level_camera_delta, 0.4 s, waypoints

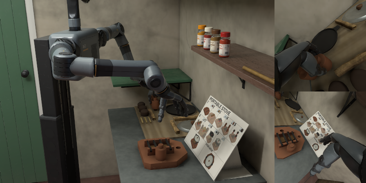R 130 530 1296, 0 100 0, 80 0 61, 96, tips 17 -13 122, 29 106 123, 6 107 125, -18 107 121. L 107 767 2148, 1 100 0, -99 1 -14, 46, tips 16 -15 124, 26 -77 125, 6 -77 124, -13 -40 61. Base. Camera 845, -1 31 95, 100 3 0

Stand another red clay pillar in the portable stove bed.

R500500500500501500500t500500500i500500500m500500500r500500500 L499485499500501500486t503471493i499515498m500515496r500499497 B500500500
